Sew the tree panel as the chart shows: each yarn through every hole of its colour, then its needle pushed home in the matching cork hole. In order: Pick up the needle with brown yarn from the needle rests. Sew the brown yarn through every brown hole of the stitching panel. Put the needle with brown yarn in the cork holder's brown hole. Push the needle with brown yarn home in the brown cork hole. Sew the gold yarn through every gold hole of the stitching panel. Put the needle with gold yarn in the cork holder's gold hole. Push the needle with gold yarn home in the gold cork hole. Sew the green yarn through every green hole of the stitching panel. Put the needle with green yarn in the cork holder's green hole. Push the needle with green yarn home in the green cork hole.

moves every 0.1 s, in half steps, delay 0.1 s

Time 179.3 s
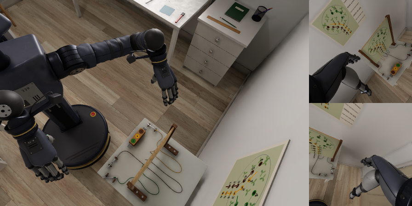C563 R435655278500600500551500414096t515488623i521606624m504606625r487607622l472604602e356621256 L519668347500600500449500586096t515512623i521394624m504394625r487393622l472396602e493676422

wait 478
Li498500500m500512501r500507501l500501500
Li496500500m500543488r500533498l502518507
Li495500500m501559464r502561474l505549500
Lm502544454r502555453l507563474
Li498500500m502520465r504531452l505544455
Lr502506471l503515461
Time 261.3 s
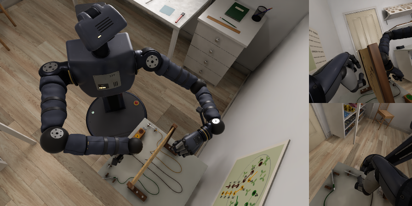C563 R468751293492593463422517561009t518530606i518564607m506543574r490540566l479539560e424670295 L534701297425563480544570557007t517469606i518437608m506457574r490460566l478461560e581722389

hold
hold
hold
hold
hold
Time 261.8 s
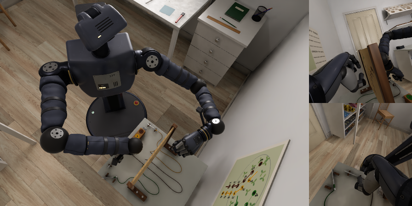C563 R468751293492593463422517561009t518530606i518564607m506543574r490540566l479539560e424670295 L534701297425563480544570557007t517469606i518437608m506457574r490460566l478461560e581722389

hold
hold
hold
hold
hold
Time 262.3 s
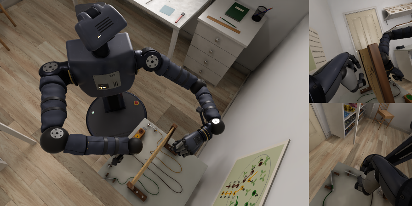C563 R468751293492593463422517561009t518530606i518564607m506543574r490540566l479539560e424670295 L534701297425563480544570557007t517469606i518437608m506457574r490460566l478461560e581722389

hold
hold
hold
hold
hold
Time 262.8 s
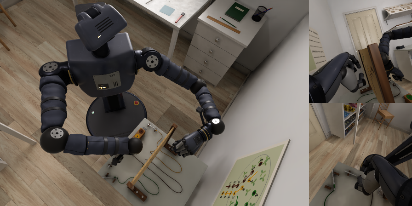C563 R468751293492593463422517561009t518530606i518564607m506543574r490540566l479539560e424670295 L534701297425563480544570557007t517469606i518437608m506457574r490460566l478461560e581722389

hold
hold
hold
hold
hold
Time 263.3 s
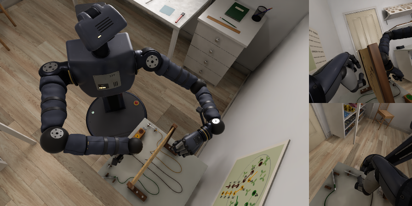C563 R468751293492593463422517561009t518530606i518564607m506543574r490540566l479539560e424670295 L534701297425563480544570557007t517469606i518437608m506457574r490460566l478461560e581722389

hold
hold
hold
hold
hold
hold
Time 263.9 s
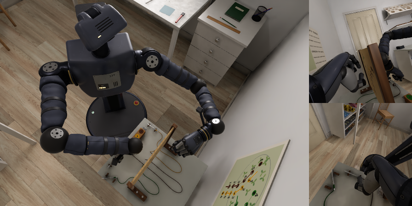C563 R468751294492593463422517561009t518530606i518564607m506543574r490540566l479539560e424670295 L534701297425563480544570557007t517469606i518437608m506457574r490460566l478461560e581722389

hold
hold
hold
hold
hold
